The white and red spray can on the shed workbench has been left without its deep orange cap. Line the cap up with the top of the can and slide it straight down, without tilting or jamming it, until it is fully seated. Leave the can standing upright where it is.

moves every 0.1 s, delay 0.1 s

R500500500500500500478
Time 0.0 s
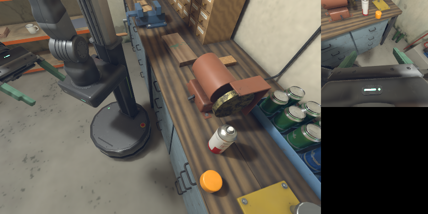C556 R419582321572563470478480404110e400493413

R504501498
R512504494
R523508488501500499500
R534512482
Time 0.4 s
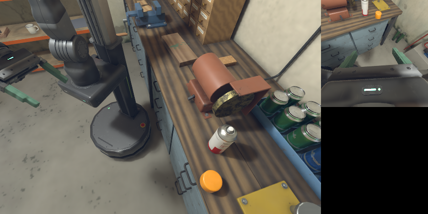C556 R423584319572563471478480404095e399493412

R542515478501500499500
R546516477502500498500
R547516477502500498500
R547516476502500498500
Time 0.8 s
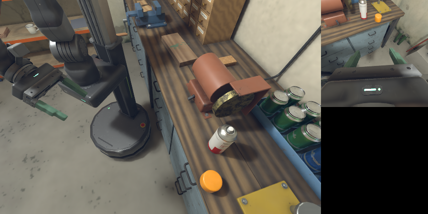C556 R441590310573562473478483404088e398492400

R548516477502500497500
R548516476502500497500
R547516476502500497500
R547515476502500497500
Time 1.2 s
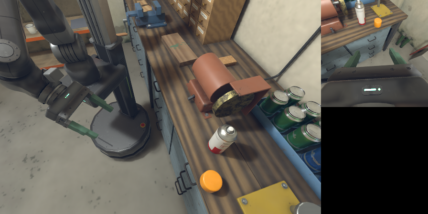C556 R461597300575561475478487403088e403494382

R547515477503500497500
R547516477503500497500
R547517477502501497500
R547517477502501497500
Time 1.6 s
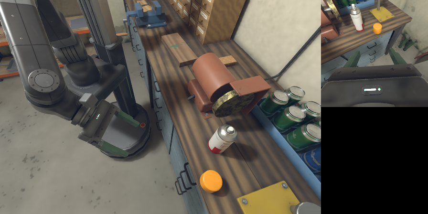C556 R484605288578559478478493403088e416501361

R547517477502500497500
R547517477502500497500
R547518478502500497500
R546519479502500498500
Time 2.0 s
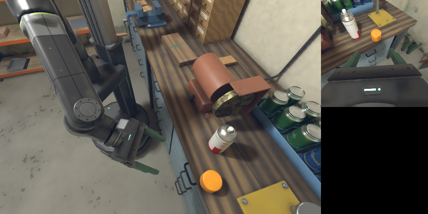C556 R502612280579557479477496403088e426508351

R544520480501500498500
R543520481501500498500
R534518485
R523514491
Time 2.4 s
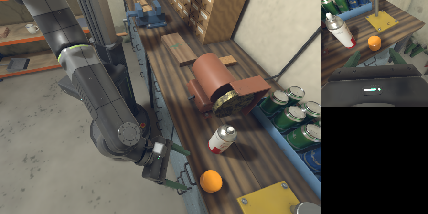C556 R522622271581556481478500402088e441522339

R512508496500501499500
R505503499
R500500500500500499500
hold
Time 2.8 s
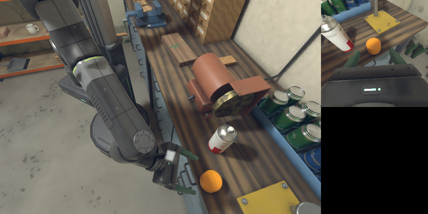C556 R526624270581555481477500403088e443524337

R499499500
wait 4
R499498501
hold
hold
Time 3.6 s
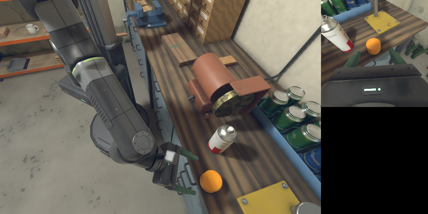C556 R526624269581555481477500403088e443524337

R500500501
R505504500
R511510499
R519517498
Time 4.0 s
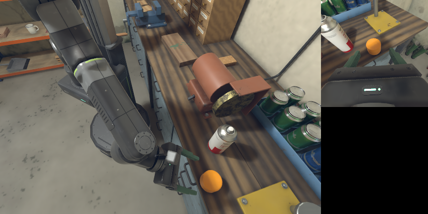C556 R527625269581555481478500403088e444525337

R525522497
R527524497
R525523497
R522519497
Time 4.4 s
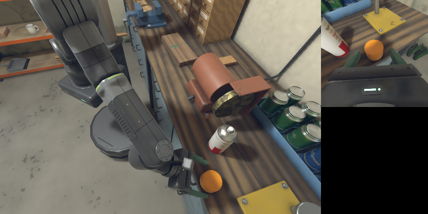C556 R538635267581555481478500403088e451533333

R518514497
R511508498
R505504499500500500494
R502501500
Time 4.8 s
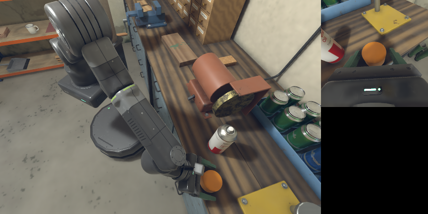C556 R545641266581555481478500403088e457541331

hold
R500500501500500500494
hold
R500499501500500500494
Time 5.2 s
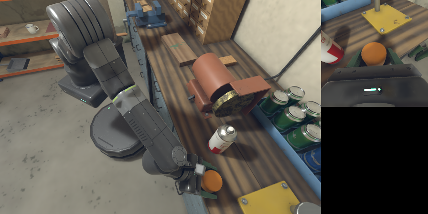C556 R545641266581555482478500403076e457542331

hold
R499499501499500500494
hold
R499499500500500500494
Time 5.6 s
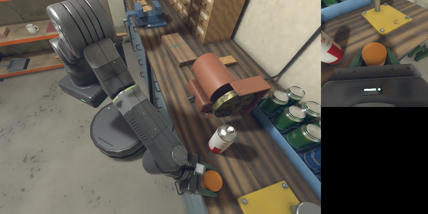C556 R545641266581555481478500403065e458542331

hold
hold
R499493501500500500494
R499485502500500500494
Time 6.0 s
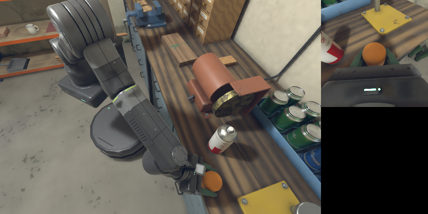C556 R545641266581555481478500403062e458542331

R500473503500499500504
R501464504500498500500
R501457506500497500504
R501454508500497500500
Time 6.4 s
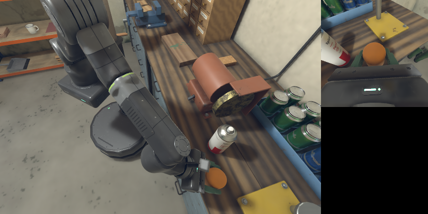C556 R546629267582555483480500402060e456536334

R502452509500497500500
R502453509500497500500
R502456509500497500500
R502461508500497499500
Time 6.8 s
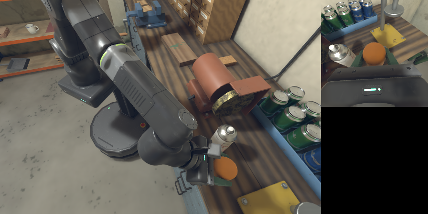C556 R547610270582555487484500401060e451526341

R502471506
R501481504
R500490502
hold
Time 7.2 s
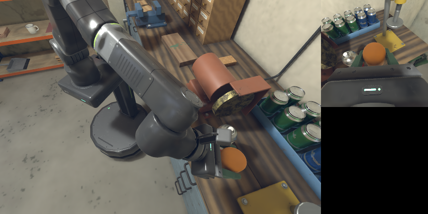C556 R548599273583555489486500401060e449522346

hold
hold
R499499501
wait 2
R502499507
R505499514
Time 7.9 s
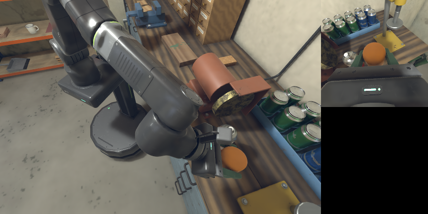C556 R548598273583555488486500401060e449521346

R509499523
R511499530
R512499533
R513499533
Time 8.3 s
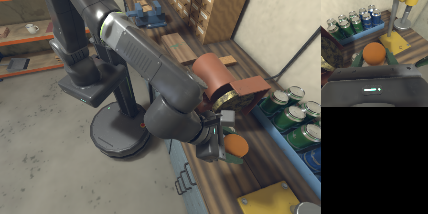C556 R552598283583555488486500401060e450519351

R513500532
R512500530
R508505524
R505509516
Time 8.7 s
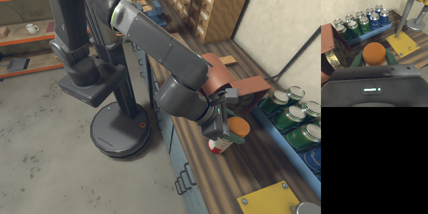C556 R558599296583555488486500401060e451516358

R502513507
R500513502
R499513500
R499511500500500500504
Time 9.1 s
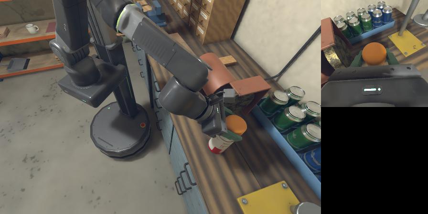C556 R559604299583555488486500401063e453517359

R499510501
R499508501499500500504
R499507500
R499505500
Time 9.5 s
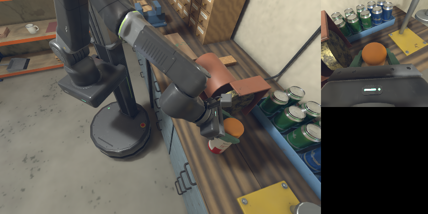C556 R559609299583555488486500401064e455519357

R499506500500500501504
R500507500
R500508500
R500506500
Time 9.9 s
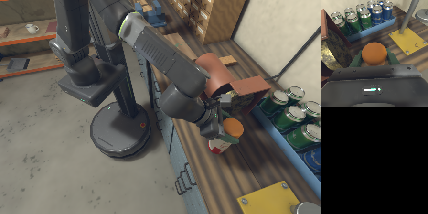C556 R559609299583555488486500401065e455519357

R499503500
R499500500
R499497500500499500500
R498495500
R498495500500500500500
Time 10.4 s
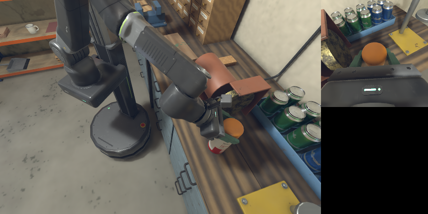C556 R559609299583555489487500401065e455519357

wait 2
R499498501
hold
R499500501
R499502500
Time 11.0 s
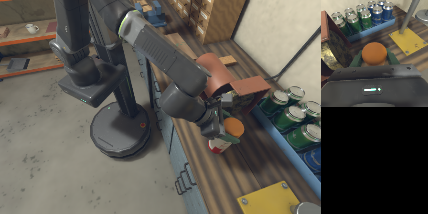C556 R559608299582555489486500401065e455519357

R499502500
R498501500500500500519
hold
hold
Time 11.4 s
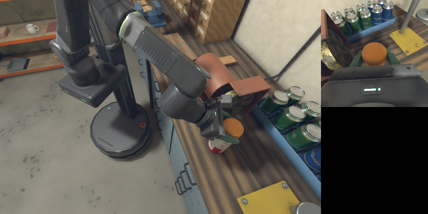C556 R559609299583555489486500401065e455519357

R499500500500500500500
hold
hold
R498499501
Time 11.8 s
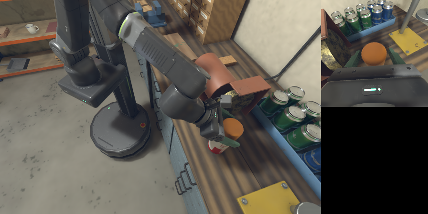C556 R559609299583555489486500401084e455519357

R494495502
R488491502
R481485502
R475481503
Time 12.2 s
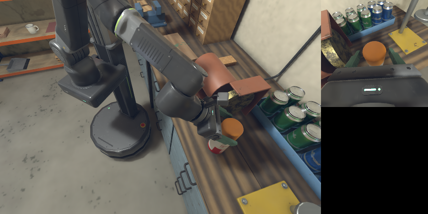C556 R556607299583555489486500401084e453517358

R470477504
R467475505
R467475505
R468476505
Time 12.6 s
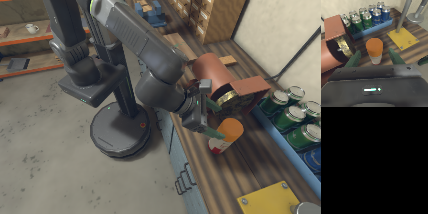C556 R543597301583555488486500401084e443509362

R476481504
R484488502
R492495501
hold
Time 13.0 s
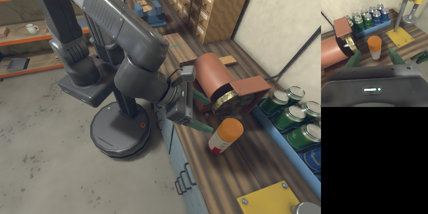C556 R534590302583555488486500401084e434504367

R499499501
hold
hold
hold
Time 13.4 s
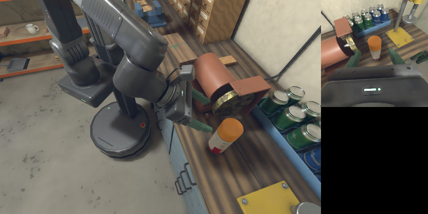C556 R534590302583555489486500401084e434503367

hold
hold
hold
hold
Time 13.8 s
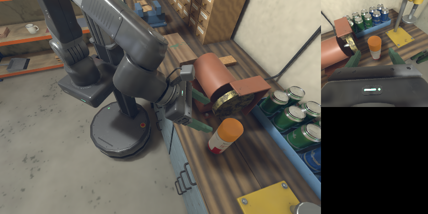C556 R534590302583555489486500401084e434503367

done
